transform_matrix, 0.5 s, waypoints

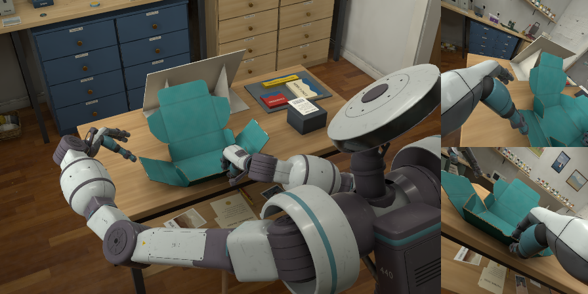R 726 36 899, 41 0 -91, 91 -1 41, 0, tips 22 49 152, 31 68 154, 6 67 154. L 930 333 978, -14 -81 -57, -99 14 4, 119, tips 21 14 152, 30 -129 153, 6 -130 155. Base. Camera -510 655 2101, 71 -34 -62, -45 -89 -2
right matrix: 0.010 0.914 0.405 0.726 1.000 -0.011 0.002 0.036 0.006 0.405 -0.914 0.899; gripper: 0.000; thumb: 0.022 0.049 0.152; index: 0.031 0.068 0.154; middle: 0.006 0.067 0.154
left matrix: -0.044 -0.989 -0.138 0.930 -0.574 0.138 -0.807 0.333 0.818 0.044 -0.574 0.978; gripper: 0.119; thumb: 0.021 0.014 0.152; index: 0.030 -0.129 0.153; middle: 0.006 -0.130 0.155
base: 0.000 0.000 0.000

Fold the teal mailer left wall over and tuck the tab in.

right matrix: 0.008 0.915 0.402 0.727 1.000 -0.010 0.003 0.036 0.007 0.402 -0.915 0.897; thumb: 0.024 0.071 0.143; index: 0.029 0.052 0.147; middle: 0.007 0.061 0.151
left matrix: -0.047 -0.983 -0.179 0.951 -0.575 0.173 -0.799 0.310 0.817 0.066 -0.573 0.917; middle: 0.006 -0.131 0.155
